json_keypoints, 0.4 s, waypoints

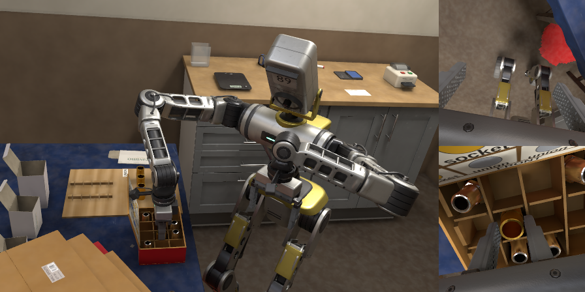R 460 -163 62, 0 0 -100, -69 -73 0, 31. L 376 147 263, 0 0 -100, 0 -100 0, 110. Base. Camera 1248 521 995, -72 -47 -50, -59 80 11
{"right": {"points": [460.0, -162.7, 182.4, 477.6, -144.1, 62.4, 442.5, -181.3, 62.4]}, "left": {"points": [376.0, 147.5, 382.9, 376.1, 82.4, 263.0, 375.9, 212.4, 262.9]}, "base": [0.0, 0.0, 0.000]}

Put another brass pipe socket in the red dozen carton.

{"right": {"points": [437.3, -191.6, 221.2, 454.7, -173.0, 101.1, 419.6, -210.3, 101.2]}, "left": {"points": [375.9, 147.5, 383.0, 376.0, 82.5, 263.1, 375.8, 212.5, 263.0]}, "base": [-0.2, 0.0, 0.000]}
